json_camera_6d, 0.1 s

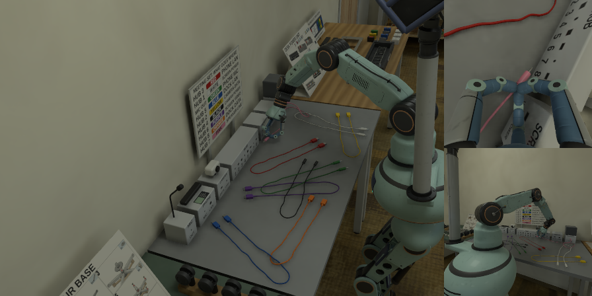R 214 -50 2108, -31 93 21, -91 -35 22, 1, tips 0 -10 132, 6 3 130, -7 5 132. Base. Camera 1977, -9 -83 -55
{"arm": {"position": [0.214, -0.050, 2.108], "rotation": [-0.275, 0.123, -0.954, -0.911, -0.351, 0.217], "gripper": 0.001, "thumb": [0.000, -0.010, 0.132], "index": [0.006, 0.003, 0.130], "middle": [-0.007, 0.005, 0.132]}, "base": [0.000, 0.000, 0.000]}

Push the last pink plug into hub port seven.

{"arm": {"position": [0.213, -0.053, 2.106], "rotation": [-0.282, 0.123, -0.951, -0.908, -0.355, 0.224], "gripper": 0.000, "thumb": [0.000, -0.004, 0.128], "index": [0.001, 0.001, 0.126], "middle": [0.001, -0.001, 0.125]}, "base": [0.000, 0.000, 0.000]}
